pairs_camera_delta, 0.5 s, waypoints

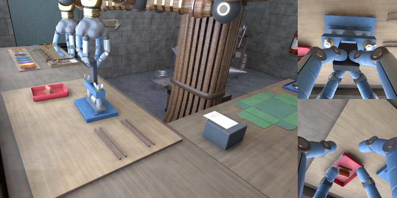R -422 -250 1148, -6 90 42, 45 41 -80, 66, tips 0 -42 179, 43 0 178, 0 43 179, -42 0 179. L -232 -154 879, -10 88 47, 98 17 -11, 17, tips 0 18 178, 17 3 177, -4 -18 178, -19 -4 177. Base. Camera 1362, 7 -90 -44

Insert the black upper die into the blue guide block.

R: position x=+0 y=+0 z=+0 grip=-1 thumb thumb_x=+0 thumb_y=+1 thumb_z=+0 index index_x=+0 index_y=+0 index_z=+0 middle middle_x=+0 middle_y=+0 middle_z=+0 ring ring_x=-1 ring_y=+0 ring_z=+0 | L: position x=-3 y=+51 z=+25 rotation rx=+0.2 ry=+0.0 rz=-0.1 grip=-15 thumb thumb_x=-3 thumb_y=-16 thumb_z=-9 index index_x=-15 index_y=-14 index_z=-9 middle middle_x=+15 middle_y=+20 middle_z=-12 ring ring_x=+17 ring_y=+15 ring_z=-11 | base forward=+0 left=+0 turn_left=+0.0
